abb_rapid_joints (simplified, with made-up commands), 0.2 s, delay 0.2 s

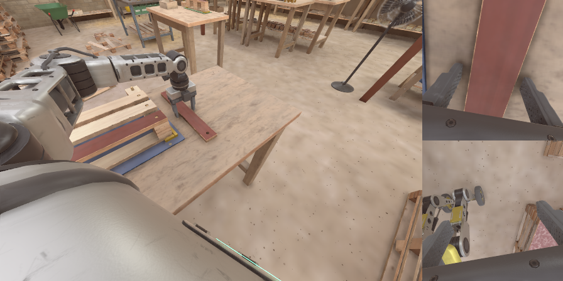R joints 28 123 -5 118 128 -97 21, 263 -386 312, 0 0 -100, 0 -100 0, 110. L joints 75 57 -85 78 84 -80 87, 493 383 14, 0 0 -100, 92 -40 0, 76. Torso joints 417. Base. Head 29 52. Camera 106 36 434, 54 30 -78, 48 -88 0
T_ROB_R: MoveAbsJ [28.1,122.8,-5.1,118.4,128.2,-97.4,21.1], v10, fine, tool0;
T_ROB_R: g_MoveTo 110.0;
T_ROB_L: MoveAbsJ [74.6,57.4,-85.4,77.6,83.7,-80.2,86.7], v10, fine, tool0;
T_ROB_L: g_MoveTo 76.4;
Set_torso [417.2];
Set_base [0.0,0.0,0.0];
Set_head [28.6,51.6];

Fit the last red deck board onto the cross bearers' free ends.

T_ROB_L: MoveAbsJ [74.5,57.6,-85.4,77.6,83.7,-80.2,86.6], v10, fine, tool0;
T_ROB_L: g_MoveTo 44.4;
